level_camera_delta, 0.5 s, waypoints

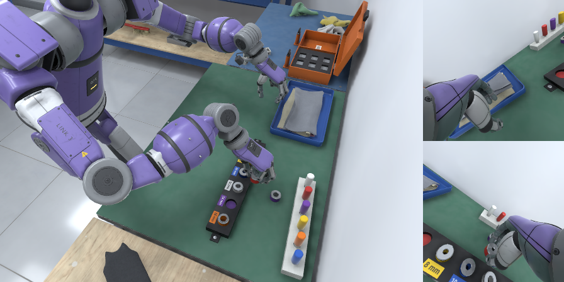R 123 666 493, 0 100 0, 92 0 -39, 23, tips 15 29 124, 24 67 125, 6 68 125, -10 43 56. L 205 648 823, 0 100 0, -92 0 39, 42, tips 15 -19 124, 23 -76 126, 6 -75 125, -10 -40 66. Base. Camera 731, 0 73 68, 100 0 0

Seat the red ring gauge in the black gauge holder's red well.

R512504595500500500485t501512497i499494499m500493498r500500500 L500500500500500500499t500501500i500500500m500500500r500500500 B500500500
